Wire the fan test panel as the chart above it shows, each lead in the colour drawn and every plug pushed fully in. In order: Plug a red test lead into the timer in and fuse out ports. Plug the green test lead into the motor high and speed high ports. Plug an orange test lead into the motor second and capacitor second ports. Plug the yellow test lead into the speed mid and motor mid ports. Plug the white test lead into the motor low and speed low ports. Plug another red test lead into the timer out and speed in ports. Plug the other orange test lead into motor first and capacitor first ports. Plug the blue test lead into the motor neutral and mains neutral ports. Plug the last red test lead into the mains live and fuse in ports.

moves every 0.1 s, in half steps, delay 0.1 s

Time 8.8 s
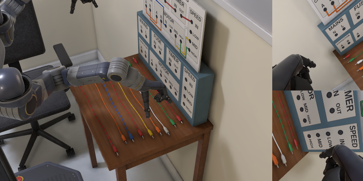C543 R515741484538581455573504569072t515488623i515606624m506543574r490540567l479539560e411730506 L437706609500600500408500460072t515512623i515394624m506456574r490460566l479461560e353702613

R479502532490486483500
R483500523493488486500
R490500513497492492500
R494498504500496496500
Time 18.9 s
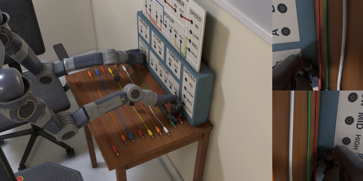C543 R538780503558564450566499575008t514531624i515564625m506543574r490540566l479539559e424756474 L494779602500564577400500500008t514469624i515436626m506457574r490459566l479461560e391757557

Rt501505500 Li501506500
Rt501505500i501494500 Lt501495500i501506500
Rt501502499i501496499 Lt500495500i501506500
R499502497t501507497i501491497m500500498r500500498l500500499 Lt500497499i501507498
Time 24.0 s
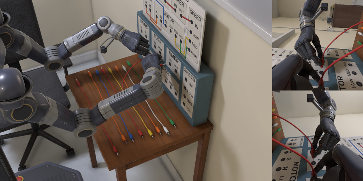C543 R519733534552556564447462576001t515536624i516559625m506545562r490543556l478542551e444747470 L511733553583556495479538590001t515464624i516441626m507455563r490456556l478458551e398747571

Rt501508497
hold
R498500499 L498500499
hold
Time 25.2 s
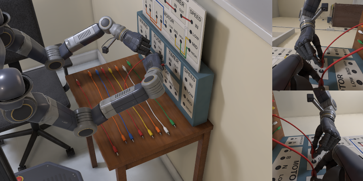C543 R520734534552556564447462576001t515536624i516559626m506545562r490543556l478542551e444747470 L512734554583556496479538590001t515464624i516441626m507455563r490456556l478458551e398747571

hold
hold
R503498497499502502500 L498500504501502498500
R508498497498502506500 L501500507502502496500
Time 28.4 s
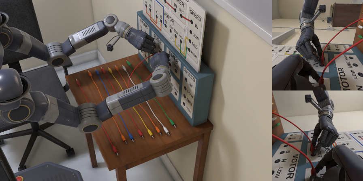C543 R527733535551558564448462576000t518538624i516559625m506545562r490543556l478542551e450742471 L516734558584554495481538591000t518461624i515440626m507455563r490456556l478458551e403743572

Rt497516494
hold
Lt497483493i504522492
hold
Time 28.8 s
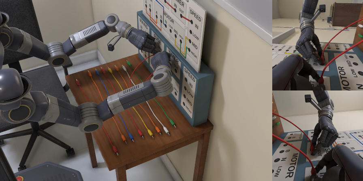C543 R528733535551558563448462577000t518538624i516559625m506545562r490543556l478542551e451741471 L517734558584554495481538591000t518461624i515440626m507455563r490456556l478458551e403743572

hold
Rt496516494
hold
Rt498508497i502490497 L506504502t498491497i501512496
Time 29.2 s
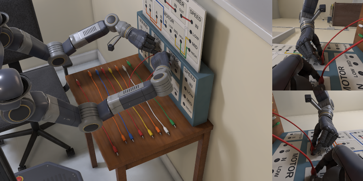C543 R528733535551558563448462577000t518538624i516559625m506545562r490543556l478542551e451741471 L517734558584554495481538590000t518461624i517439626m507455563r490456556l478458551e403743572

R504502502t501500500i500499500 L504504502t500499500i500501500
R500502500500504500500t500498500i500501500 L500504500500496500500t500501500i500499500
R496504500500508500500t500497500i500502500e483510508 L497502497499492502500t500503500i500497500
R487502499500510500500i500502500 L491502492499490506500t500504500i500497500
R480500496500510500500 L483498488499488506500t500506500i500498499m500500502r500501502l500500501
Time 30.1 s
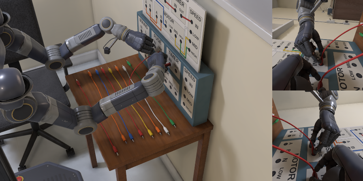C543 R524734534557559557458461582005t518534624i516563625m506545562r490542557l478542552e443747472 L514734556581558504468538587007t516469624i515435626m507458567r490458560l478460554e399747570

R486498496500508500500t498498500m500499507r500499505l501498504 L489498491499492502500t499501501m500499504l500500503
Rm500500505r500499505l500500503 L493498495500496500500i500501500r500500502
Rt499499500m500500505r500501503l500500503 Lm499500502r500500502
Rr500500502
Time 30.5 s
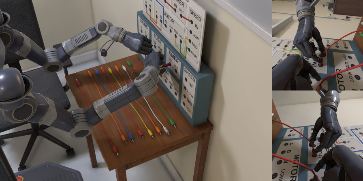C543 R522734534560559554462462584008t516531624i516563626m507543571r490540564l479540558e439749471 L512734555580559509462538584009t515470625i515436626m507457573r490460565l478460558e397749569

Rm500500502 Lm500500501l501501501
Rl500500501 Lm500500501
Rr500500501
R496496498 L496496498
hold
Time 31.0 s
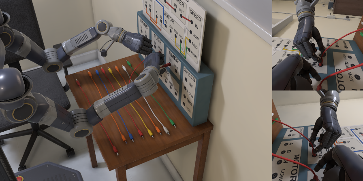C543 R522734534560559554462462584008t515530625i516563626m507543574r490540566l478539559e440749471 L512734555580559509462538584009t515470625i515436626m506457574r490460566l479461559e397749569

hold
hold
R496490494t500498500i500502500 L496490500t500502500i500499500
R493480486499500502500 L488480503
R482466475499502502500 L468466504
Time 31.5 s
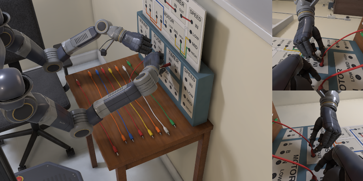C543 R521732532560560554463462584010t515529625i516565625m507543574r490540566l478539560e440749471 L511732555580559509462538584010t515471625i515435626m506457574r490460566l479461559e397749569

R474458465497508501500i499501500 L449462506
R478468460495518502500 L443476515499496502500
R489484460493528506500 L445498526499494502500
R496500463493534506500 L454518535500492504500
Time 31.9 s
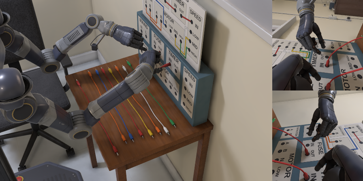C543 R518726524565563543475464590011t515528624i515565625m507543574r490540566l478539560e438751470 L500727559580560511460538583011t515472625i515435626m506457574r490460566l479461559e391752570

R500512465491536505500 L464534539500488504500
R502522466491536507500 L472542540500484504500
R504530467491536507500 L474546541500482504500
R505536467491536505500 L475548542501478507500
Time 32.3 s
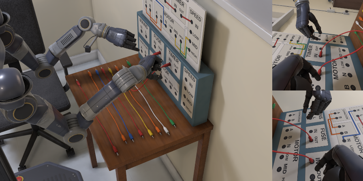C543 R518730516570568523499469595011t515528624i515565625m507543574r490540566l478539560e433754469 L493735567576562518451537579011t515472625i515435626m506457574r490460566l479461559e385756567

R505542467491536505500 L475548542501476507500
R508552466491538505500 L476548540501472507500
R510558467491538505500 L476548540502470510500
R509562469491536507500e467512496 L478548541502468510500
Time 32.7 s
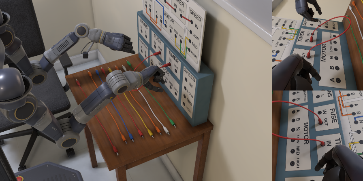C543 R521742507570572496530476592011t515528624i515565625m507543574r490540566l478539560e424759465 L487748578566567535432532566011t515472625i515435626m506457574r490460566l479461559e376761560

R509564469491536507500e470510498 L478548541502466510500
R509562469491534505500e476508496 L480546537502464512500
R511558470491532505500 L480542535500462511500
R510554472491530505500 L481540533502464510500
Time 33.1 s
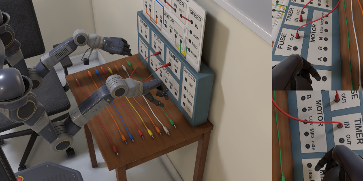C543 R523756500562574473554484582011t515528624i515565625m507543574r490540566l478539560e419761465 L482758588548571551415526545011t515472625i515435626m506457574r490460566l479461559e372763554

R508550475493530506500 L485538530502464510500
R510538482494528504500 L492530525502464512500
R511526490495526502500 L498520519502464512500
R512514498494522504500 L505510513502462510500
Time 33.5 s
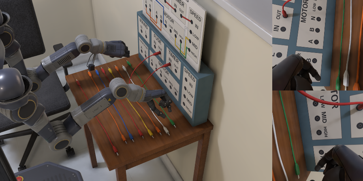C543 R525764495553574459570489571011t515528624i515565625m507543574r490540566l478539560e418760466 L480765594530574561405519524011t515472625i515435626m506457574r490460566l479461559e372764552

R512504503494520504500 L512502507502462510500
R513498506495520502500 L515498505502464512500
R512498507497520503500 L516498503502464512500
R512498507496520505500 L516498503502464510500
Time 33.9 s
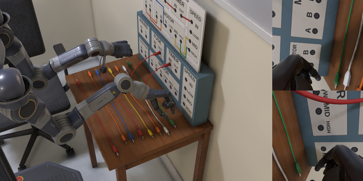C543 R528766496542574447581494558011t515528624i515565625m507543574r490540566l478539560e422756473 L482766596502574567401509493011t515472625i515435626m506457574r490460566l479461559e384760554

R513500506494520504500 L515498505502464510500
R513498506495520502500 L515498505502464510500
R513498506497518503500 L515498505500466509500
R509498504497514503500 L512498503500474509500
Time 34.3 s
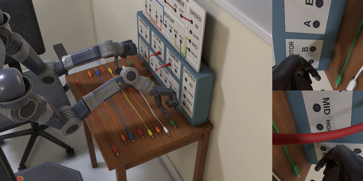C543 R531766497532573439589499545011t515528624i515565625m507543574r490540566l478539560e428751479 L485766597479573565406503466011t515472625i515435626m506457574r490460566l479461559e398754555

R506498502497510501500 L508496501501482507500
L503498499501490503500
L498498499
R498498499500500500500
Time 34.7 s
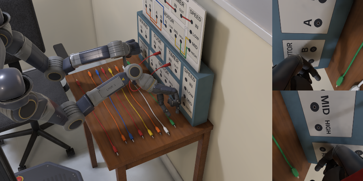C543 R532766498528572437591500541011t515528624i515565625m507543574r490540566l478539560e429749481 L486766597470572563409500458011t515472625i515435626m506457574r490460566l479461559e403751555

hold
R498502499 L498502499
R496522498494500498500 L500522496506500502500
R496542500487500494500 L499542493511500505500
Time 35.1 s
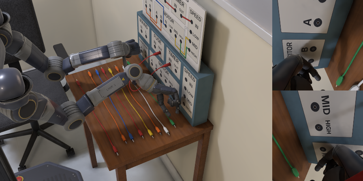C543 R531768498529571435591500541011t515528624i515565625m507543574r490540566l478539560e429750480 L486768597470571564409500458011t515472625i515435626m506457574r490460566l479461559e402751555

R496550500487500494500 L499548493513500506500
R496548498489500495500 L500546496511500505500
R496540498 L499540497
R496530498 L496530498
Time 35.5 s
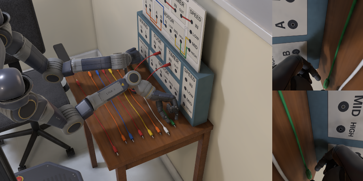C543 R531777498531564430591501541011t515528624i515565625m507543574r490540566l478539560e428751478 L486777597468565569409500458011t515472625i515435626m506457574r490460566l479461559e401752554

R498516499 L496516498
hold
L498504499500500500500
hold
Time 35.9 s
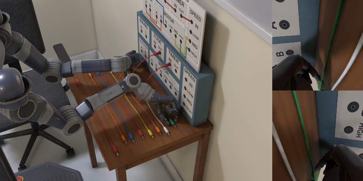C543 R531780498531564430591500541011t514529624i515566625m507543574r490540566l478539560e428752478 L486779597468564570409501458011t514472625i515435626m506457574r490460566l479461559e401752554

Rt501504500i501495500 Lt501494500i500505500
R499502497t501505500 L498502499
R499500497t501506500i501494500 L498500499t501493500i501506500
R497500497500500500500t501505500i501493500 Lt501494499i501508499
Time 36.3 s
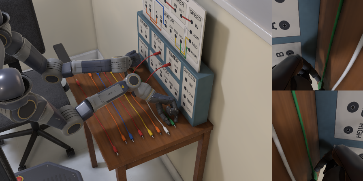C543 R531779498531564430591500541006t515532625i515563626m507543574r490540566l478539560e428752478 L486779597468564570409501458005t514467625i515437626m506457574r490460566l479461559e401752554

Rt500505500i501493500 Lt501494499i501508499
Rt500505500i501492499 Lt500497500i501508500
Rt500502499i501494498 Lt501495499i501507498m500500499
Rt501506498i502490497m500500499r500500499l501500499 Lt501490496i502512495m500500497r500500497l500500498
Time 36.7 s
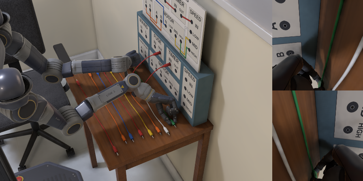C543 R531779498532564430591499541002t515535625i515559627m507543574r490540566l478539560e428752477 L486779596468564570409501458001t514465625i515441627m506457574r490460566l479461559e401752554

Rt502512496i503485495m500500497r500500497l501500497 Lt502484494i503515493
Rt502516495i503483494 Lm500500497r500500497l501500497
Rm500500497r500500497l501500497 Li503516494m500500497r500500497
Rm500500497r500500497l500500498 Lm500500497l501499498
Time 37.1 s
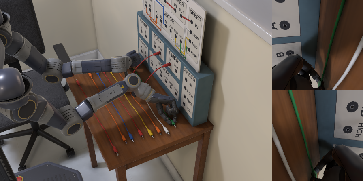C543 R531779498532564430591499541000t515536625i516558626m507543571r490540563l479539557e428752477 L486779597468564570409501458000t515463624i516441626m506456570r490460562l479461556e401752554

R498500499i503483494m500500497r500500497l500500498 L496498498m500500497r500500497l500500498
R498486499m500500497r500500497l500500498 L496486498
R497470501502500501500 L498470499498500499500t502488496i502514495m500500497r500499497l500500498
R496454505507500503500t501513495i502486495m500500497r500501497l500501498 L502454494493500497500t501492498i501509497m500500497l500499498
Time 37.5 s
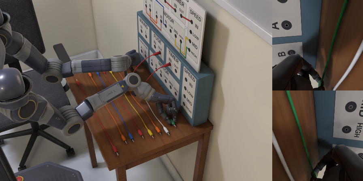C543 R531778498531564430591500541000t515536625i516558626m507544568r490540560l479540554e428752478 L486777596468564569409500458000t515464624i516441626m506456568r490460560l479461554e401753554

R492446509513500506500t501509497i501490497m500500497l500501498 L503446488489500495500t501493498i501508498m500500497
R492450509513500506500t501507498i501492498e503484523 L504450486489500495500t501493498m500499498r500499499l500499499
R494460508509500504500t501508498m500501499r499501499l500501499 L502460490489500495500
R498478506506500502500i501491497l500501500 L501478494
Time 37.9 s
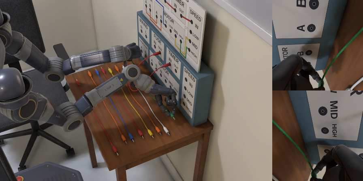C543 R530767500529571436591500541001t515535625i516558627m507544565r490541558l479541552e428750481 L487768594470571564409500458001t515464624i516441626m506455564r490459558l478459552e403751554

R497492501r500501500
hold
hold
R485498495501496498500t501510497i501491497 L486498492499508497500t501491498i501509497m500500501
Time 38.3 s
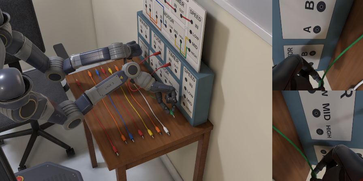C543 R530766501528572437591500541002t515535625i516558626m507545565r490542557l478541552e428749482 L487766594471572563409500458001t515464624i516441626m506455564r490458558l478459552e403750554

R467496490503490499500t501511497i501490497 L471496481499518493500t501490497i501510496m500501500r499499499l500499500
R451496487505484498500m500500499r499501499l500500499 L457494473500528491500m500500499l500499499
R443494486506480496500 L449494467498534490500
R439494485506478496500t501511496i502488496 L445496465498536488500t502489497i502511497r500499499
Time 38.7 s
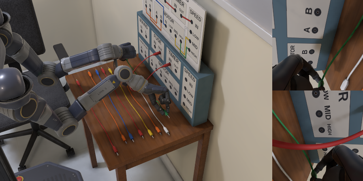C543 R521765499537573443586496551001t515535625i516558626m507545564r490543557l478542551e420756475 L480765588488574566403505477001t515464624i516441626m506455564r490458557l478458552e389759552

R439496485506480496500t502513495i503486495m500500499 L447496466498536488500t502487496i502513496m500500499
R440496483505480498500t502515495i503484494r500500499 L448496464498536488500t502485495i503515495
R440496483505480498500t502518494i503482493 L448496464497536488500t501487496i502513496
R439496485506480496500t502520493i503481492 L447496466496534489500t501485495i502515495
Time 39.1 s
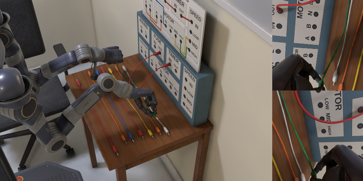C543 R509764496546574452578492563001t516535624i517557626m507545563r490543556l478541551e412762465 L470765582511575565401514501000t515464624i516442626m506455563r490457556l478458551e374764548

R442496484506480496500t502521492i503479491 L446494468498534490500t502483494i502517493
R445496485505478498500 L452494466498536488500t502486495i503515494
R455494487505478498500 L460494461498536488500t502483494i503517494
R476494490505480498500t505518493i496482492 L476492450498536488500t502481493i503519493
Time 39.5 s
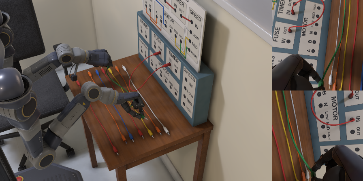C543 R497763493556575464566487574000t512537624i523556626m507545563r490543556l478541551e404765449 L460763574534574558406522527000t515464624i516442626m506455563r490457556l478458551e355765537

R496492494506480496500t508510497i495487495r500501499 L491490440498536488500t503480492i503521492
R512490497508478497500t509508498i497489496 L504488430498536488500t502483494i503518493
R520490498508476497500i502490497 L512486422497536488500t502485495i503516494
R523488497508474497500t504512496i502489496 L512486416497536488500t501491497i501510497r500500499l500500499
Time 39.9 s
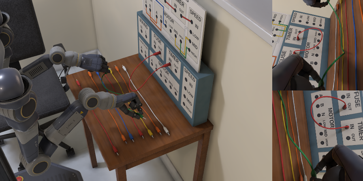C543 R498761493563575479550481584001t518535624i516558626m507545563r490543556l478541551e400766443 L461760557557570542422532553000t515464624i516442626m506455563r490457556l478458551e346764531

R523488497508474497500t501514496i502487496 L514484412498536488500t502489496i502512496
R527488499509472495500t500516495i502485495 L518484408498536488500t502490497i502510497
R529486499509470493500t500517494i503483494 L522484403496536489500
R529486497509470493500t499515495i503484494 L529486402496534489500t501489497i502511496
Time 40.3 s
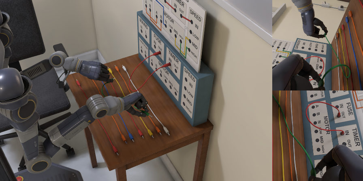C543 R505759493568573498531474592000t519536624i516558626m507545563r490543556l478541551e402766447 L466757536572565523442539572001t515464624i516441626m506455563r490457555l478458550e347764533

R529486497509468495500t499516494i503482493 L537488405498530490500
R529486499509468495500t499518493i503480492 L544490408500526491500
R529486499509470493500t500520492i504479491 L554494415499522493500t501487495i501513495
R527488499509472495500 L572502433498516495500t502485495i502515495
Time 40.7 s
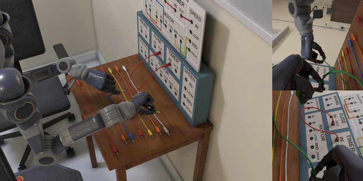C543 R512756494569570519508467594000t518536624i516558626m507545563r490543556l478541551e411764454 L476755515579560508460543581001t515464625i516442626m506455563r490457555l478458550e358766540

R524490500508474497500t499520492 L588510457499510497500t502483494i503517494
R523496501509474495500t499514495i502484494e551486529 L599512482499506497500t502481493i503518493
R524502504509470495500t498509497i500489496 L600510500499504497500t503479492i504520491e595480537
R526506505509468495500 L592506518
